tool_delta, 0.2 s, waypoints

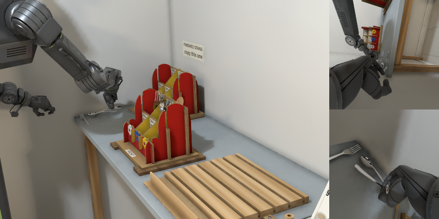R -281 604 1923, 13 99 6, -42 0 91, 0, tips 14 32 90, 16 44 91, 5 37 55, -8 35 49, -18 34 44. L -543 576 1805, 6 79 61, -99 14 -8, 6, tips 14 -26 91, 15 -53 92, 5 -36 62, -8 -34 55, -18 -33 50. Base. Camera 612, -2 31 95, 100 6 0

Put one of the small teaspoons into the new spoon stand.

R499500494500500500500t501503498i500498498m500500500r499501499l500500500 L500500500500500500501t500500500i500500500m500500499r500500499l500500500 B500500500
